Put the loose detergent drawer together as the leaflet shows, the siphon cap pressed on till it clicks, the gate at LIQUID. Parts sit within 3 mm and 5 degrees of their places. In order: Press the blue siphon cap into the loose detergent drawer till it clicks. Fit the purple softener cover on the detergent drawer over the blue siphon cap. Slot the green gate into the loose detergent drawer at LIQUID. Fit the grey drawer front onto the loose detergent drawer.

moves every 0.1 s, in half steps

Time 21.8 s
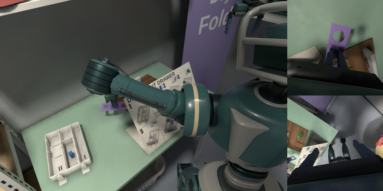C543 R609591446500600501600500492110e653552387 L453667405502600504497496600013e468571341

L429500445500538502500
L432500443501538502500
L433500440502538500500
L433500440502538500500
L435502438502538500500
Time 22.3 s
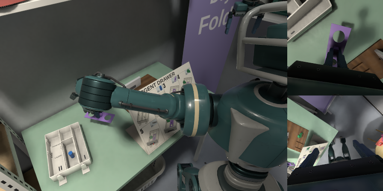C543 R609591446500600501600500492110e653552387 L435667389503600505532494595013e467576330

L438502435501536502500
L443500434501536502500
L444500430502538500500
L448500427502538500500
L451500424501538502500
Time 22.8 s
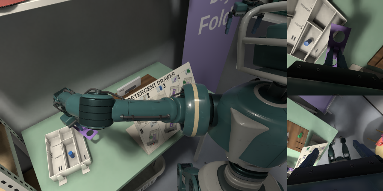C543 R609591447500600501600500492110e653552387 L419667370504600506562493578013e468582320

L456502421501538502500
L458506421501538502500
L461516426501536502500
L465526435502534500500
L476536457502524500500
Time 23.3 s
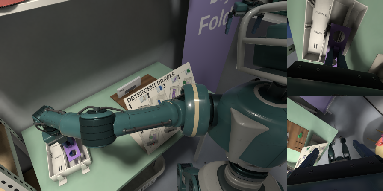C543 R609591446500600501600500492110e653552387 L409671349504600507585493552013e468589313

L488536481500512502500
L497524495
L500508500500502500500
hold
hold
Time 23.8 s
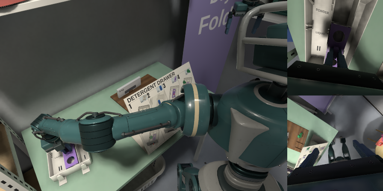C543 R609591447500600501600500492110e653552387 L407676346504600507588493547013e467593313

hold
L501500504
L500502506
L501504504
L500504500
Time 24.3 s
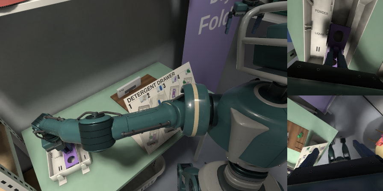C543 R609591447500600501600500492110e653552387 L407676347504600507588493547013e467593313

L499504498
L497504495
L499506498498500501500
L500506500495500505500
L502506500492500508500
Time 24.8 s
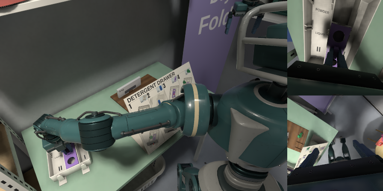C543 R609591447500600501600500492110e653552387 L407678347502600504588496547013e467593313

L501506502492500508500
L500506502495500505500
L500508502498500501500
L500508500
L500508500
L500500500
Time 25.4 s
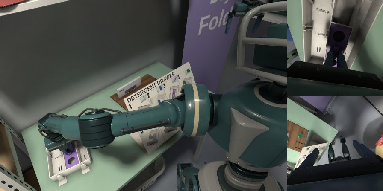C543 R610591446500600501600500492110e653552387 L407679347499600501588500548013e466592315

hold
hold
hold
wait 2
L500500500500500500517
hold
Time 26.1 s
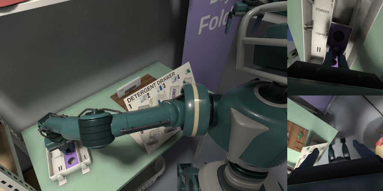C543 R609591447500600501600500492110e653552387 L407679347499600501588500548022e466592314

hold
hold
L502488500
L505464505
L516448519500492500500
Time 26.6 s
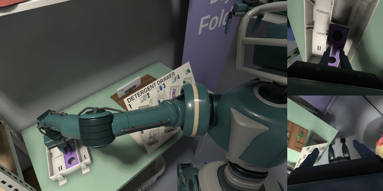C543 R609591446500600501600500492110e653552387 L408674348499600501588501548030e467590314

L536446544500478500500
L555458568500470500500
L564478580500466500500
L569494584500462500500
L569500586500462500500
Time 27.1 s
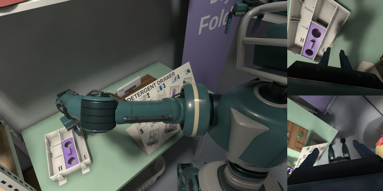C543 R609591446500600501600500492110e653552387 L424667368498600500569501572030e470579318

L569500586500462500500
L568498588502462499500e494478546
L571498586502462499500
L569500586500462500500
L569500586500462500500
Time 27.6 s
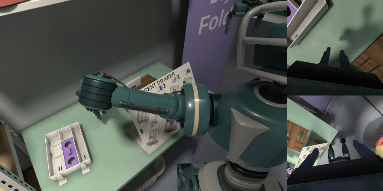C543 R609591446500600501600500492110e653552387 L442667392498600499541501591030e468574331

L569498586502462500500
L571498586502464499500
L571500584502464499500
L574500583502462500500e490514562
L574498581502462500500e491518566
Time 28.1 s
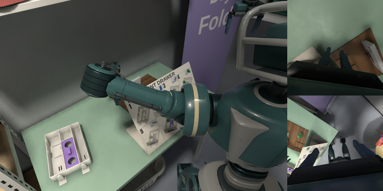C543 R609591446500600501600500492110e653552387 L461667415499600500507501600030e464577346

L577498579502462499500e491526566
L579498578502462499500e495530569
L580498574502462500500e504522575
L583496573502462500500e519500581
L586496569502462499500e536480586
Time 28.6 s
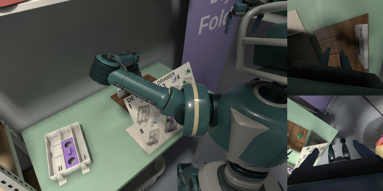C543 R609591446500600501600500492110e653552387 L483667435499600499472500596030e465581367

L590496566502462499500
L593496565502462499500
L595496564502464499500
L596496562504464499500
L594498559504464499500
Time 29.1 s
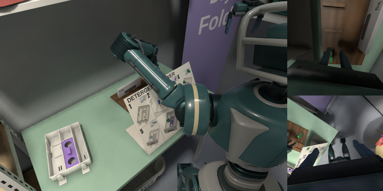C543 R609591447500600501600500492110e653552387 L508667452499600499441500581030e481574390

L582504550502470499500
L559514536500482498500
L531514522502490499500
L512508509e504508509
hold
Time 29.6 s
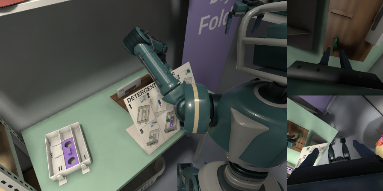C543 R609591447500600501600500492110e653552387 L519670459500600500431500573030e491575401

hold
hold
hold
L500512500
L499526498500502500500
L499532498
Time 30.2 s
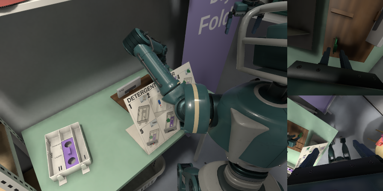C543 R609591446500600501600500492110e653552387 L519672458500600500432500573030e491576401

L500530500
L502528500
L500524500
L500514500
L500504500
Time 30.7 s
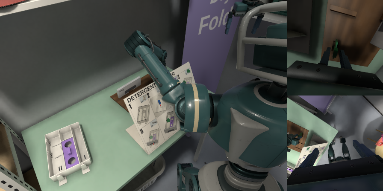C543 R609591447500600501600500492110e653552387 L519679458500600500432500573030e491579404

hold
L500498500500500500470
hold
hold
L500500500
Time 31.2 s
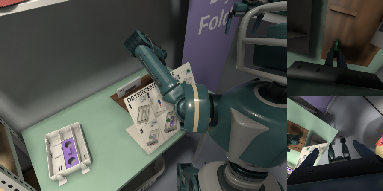C543 R609591447500600501600500492110e653552387 L519679458500600500432500573011e491579404

hold
hold
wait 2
L500474500
L498446500
L493418494500502500500
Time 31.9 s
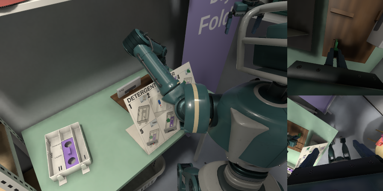C543 R609591447500600501600500492110e653552387 L518671458500600500432500573011e491576401

L482408483
L456426462498504500500
L429456445498504500500
L415482435498504500500
L414496431500504502500
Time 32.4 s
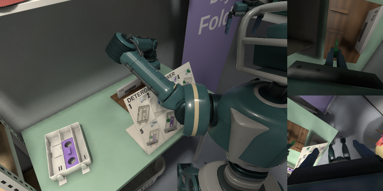C543 R609591446500600501600500492110e653552387 L503657446501600501435500576011e478571383

L415502429500504502500
L413502428498506501500
L413504430e451534409
L413504430498504501500e466524413
L414504431498506501500e482506415
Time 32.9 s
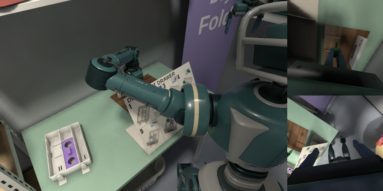C543 R609591447500600501600500492110e653552387 L480657427500600501438500579011e464580358

L413502428498506501500e497488421
L411502428498504501500e508476428
L411502430500504502500
L411500430500504502500
L411500430500504500500
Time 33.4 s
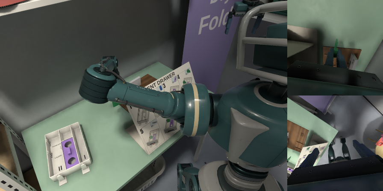C543 R609591447500600501600500492110e653552387 L457657407500600501442499581011e466575339

L413500430498504500500
L413500430498504501500
L414500431500504502500
L413500430500504500500
L413500430500504500500
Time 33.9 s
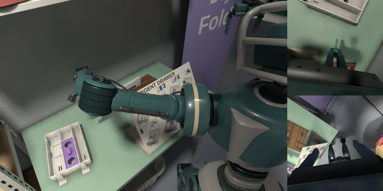C543 R609591446500600501600500492110e653552387 L433657388500600501445499583011e468575328

L414500433498506501500
L414500433498506501500
L414502433500504500500
L414502431500504500500
L414500433500504502500
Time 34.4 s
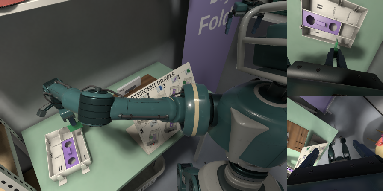C543 R609591446500600501600500492110e653552387 L410657369500600501449499586011e467581324

L416502433500504502500
L416504433500504500500
L419516436500504500500
L428530444500504502500
L451540465498504501500
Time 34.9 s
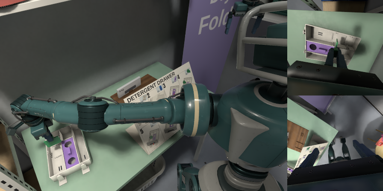C543 R609591446500600501600500492110e653552387 L389661352500600501452499588011e461593328

L477540486
L493526496
L498508500
hold
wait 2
L500504500
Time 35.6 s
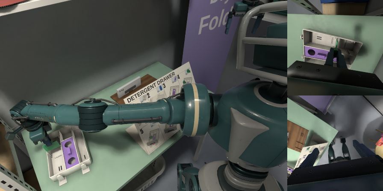C543 R609591447500600501600500492110e653552387 L388666351500600500452500588011e459598331

L500506500
L500508502
L500510502
L500512502
L500512500
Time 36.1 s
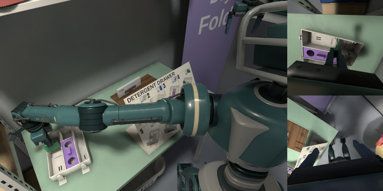C543 R609591447500600501600500492110e653552387 L387668351499600500452500588011e459599331

L500512500
L500510500
L500510500
L500510500
L500510502
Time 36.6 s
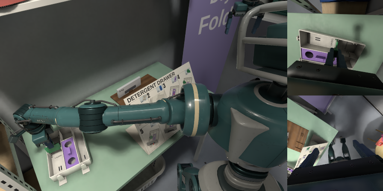C543 R609591447500600501600500492110e653552387 L387671351500600500452500588011e458600332

L500510500
L500512500
L500512500
L500510500
L500510500
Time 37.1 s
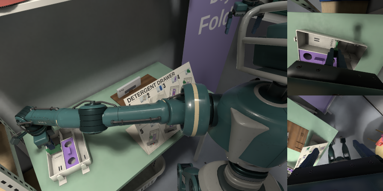C543 R609591447500600501600500492110e653552387 L387674351500600500452500588011e458602332

L500512500
L500512502
L500510500
L500510500
L500512500
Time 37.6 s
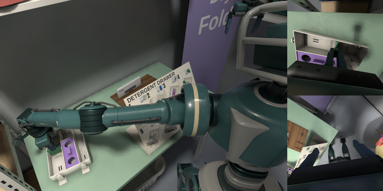C543 R609591447500600501600500492110e653552387 L387677351500600500452500588011e458603332

L500512502
L500510500
L500508500
L500500500
hold
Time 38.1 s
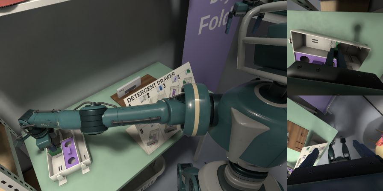C543 R610591447500600501600500492110e653552387 L388679351499600500452499588011e458604333

hold
hold
hold
hold
L500500500500500500523
hold
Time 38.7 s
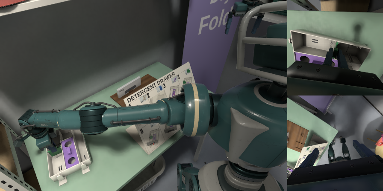C543 R609591447500600501600500492110e653552387 L387679351500600500452500588020e458604333

hold
hold
L500498500
L502480500
L507458504
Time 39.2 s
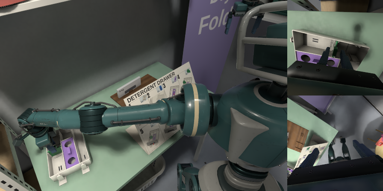C543 R609591447500600501600500492110e653552387 L388676351500600500452499588034e458603332

L530448518
L555448537500496500500
L572458549500494500500
L583474556500494500500
L588486560502494500500
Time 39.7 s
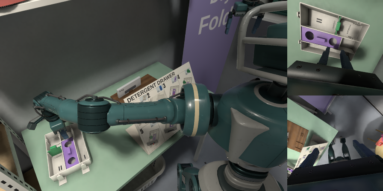C543 R609591447500600501600500492110e653552387 L405665363499600500449499586034e464589324

L588488560500494498500
L586488561500494498500
L582490566500494500500
L579492570500492500500
L576494573500492498500
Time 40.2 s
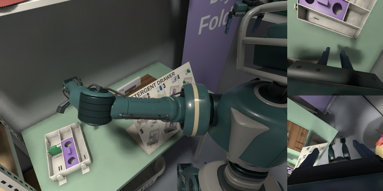C543 R609591446500600501600500492110e653552387 L427662381499600500443499582034e467580324

L573494578502494499500e495488534
L568494583502494499500
L563494586500494498500
L560496588500494500500
L555498590500494500500
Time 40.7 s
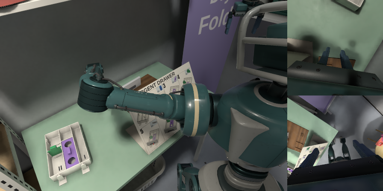C543 R609591447500600501600500492110e653552387 L444661405499600500439500579034e464580335

L553498592500494500500
L549498593500494500500
L546500594502494500500
L537500582502494499500
L529500563
